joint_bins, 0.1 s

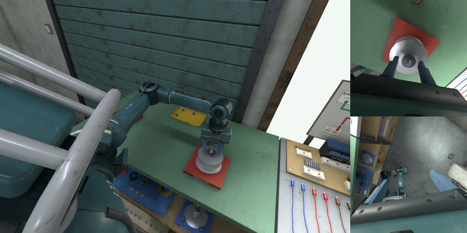R joints -15 133 38 94 -46 101 -151, 384 -318 322, 0 0 -100, 0 -100 0, 110. L joints 107 58 -100 99 100 -93 105, 464 298 113, 0 0 -100, 90 -43 0, 52. Torso joints 334. Base. Camera 202 -155 633, 17 80 -58, 98 -18 4

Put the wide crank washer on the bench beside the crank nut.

128 128 128 128 128 128 128 255 128 128 128 128 128 128 128 32 128 128 128 128
